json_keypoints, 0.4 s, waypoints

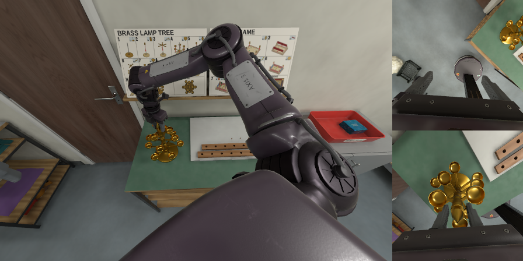R 581 -177 245, 0 0 -100, -92 -40 0, 39. L 415 233 502, 0 0 -100, 0 -100 0, 110. Base. Head -39 50. Camera 117 -47 755, 50 -40 -77, -62 -78 0
{"right": {"points": [581.4, -176.8, 365.2, 608.2, -165.3, 245.2, 554.5, -188.4, 245.2]}, "left": {"points": [415.7, 232.7, 622.0, 415.4, 167.8, 502.0, 415.5, 297.8, 502.1]}, "base": [0.0, 0.0, 0.000], "head": [-0.674, 0.872]}

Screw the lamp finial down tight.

{"right": {"points": [581.3, -176.3, 365.3, 590.4, -172.5, 245.3, 572.0, -180.3, 245.3]}, "left": {"points": [415.4, 232.8, 622.4, 415.2, 168.0, 502.4, 415.2, 298.0, 502.5]}, "base": [0.0, 0.2, 0.000], "head": [-0.669, 0.871]}
